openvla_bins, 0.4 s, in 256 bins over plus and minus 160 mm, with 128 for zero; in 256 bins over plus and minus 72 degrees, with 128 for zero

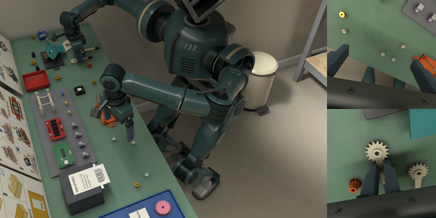R -387 -233 1613, 5 68 73, -42 -65 63, 11. L -144 57 1120, -2 69 72, -66 -55 51, 110. Base. Camera 1839, 2 -69 -72

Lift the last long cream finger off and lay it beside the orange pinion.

128 125 126 128 128 128 59 128 128 128 128 128 128 255 128 128 128
